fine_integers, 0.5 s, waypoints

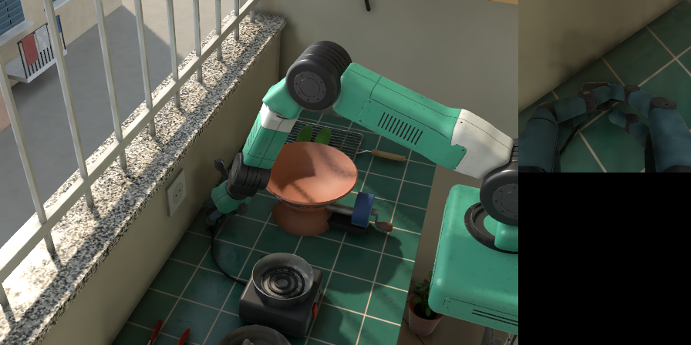R 678 -126 46, 43 -31 -85, -57 -82 0, 0, tips 18 1 135, 18 8 141, -18 13 143, -18 -31 149. Camera 216 909 1073, 26 -74 -62, -94 -34 2
67765,-12561,4628,27344,-8637,7849,0,1843,61,13487,1842,834,14125,-1842,1259,14343,-1842,-3054,14867

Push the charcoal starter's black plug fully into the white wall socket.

67838,-11987,4664,28067,-9089,8589,1522,1842,-1926,14341,1842,1487,14401,-1842,1127,14305,-1842,-1194,14260
